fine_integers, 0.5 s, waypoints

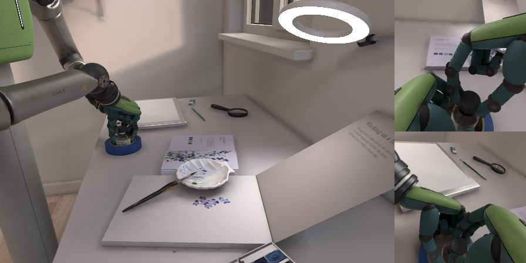R 354 104 72, -29 16 -94, 48 88 0, 23, tips 16 28 124, 24 66 125, 6 67 125, -9 40 58, -21 40 52. L 352 110 31, 25 -66 -71, -94 -34 0, 24, tips 16 -20 124, 15 -73 125, 6 -45 63, -10 -43 56, -22 -41 51. Camera 788 -635 385, -24 90 -37, 97 24 -3
35354,10406,7222,-7002,-27209,-1144,2278,1586,2833,12408,2367,6563,12453,613,6659,12477,-947,4041,5792,-2113,3985,5231,35225,10994,3146,20950,-14653,8723,2390,1590,-2013,12420,1524,-7267,12518,644,-4538,6261,-980,-4265,5613,-2184,-4118,5098

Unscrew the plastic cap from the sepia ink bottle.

35332,10365,7526,-7015,-27192,-1160,765,1494,3849,12121,2330,6262,12365,612,6073,12293,-1034,4246,5625,-2107,4071,5151,35208,10978,3059,20950,-14670,8695,874,1555,-3599,12112,1696,-5702,12206,646,-4541,6252,-989,-4283,5590,-2149,-4120,5094
